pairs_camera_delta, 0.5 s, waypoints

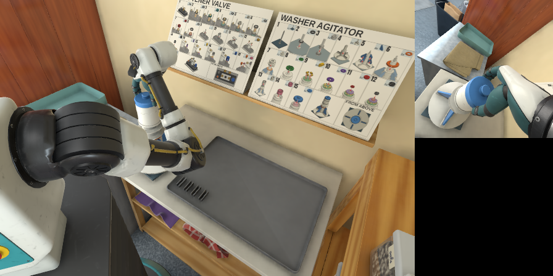R -232 -151 870, -4 73 68, -75 -47 46, 80, tips 15 0 124, 24 94 125, 6 95 125, -10 43 56, -22 42 51. Base. Camera 820, 3 -73 -68

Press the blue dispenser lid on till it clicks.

position x=+0 y=+1 z=+1 rotation rx=-0.1 ry=+0.1 rz=-0.1 grip=+16 thumb thumb_x=+0 thumb_y=-11 thumb_z=-1 index index_x=+0 index_y=+9 index_z=+0 middle middle_x=+0 middle_y=+11 middle_z=+0 ring ring_x=+0 ring_y=-1 ring_z=+4 little little_x=+0 little_y=-1 little_z=+3 | base forward=+0 left=+0 turn_left=+0.0
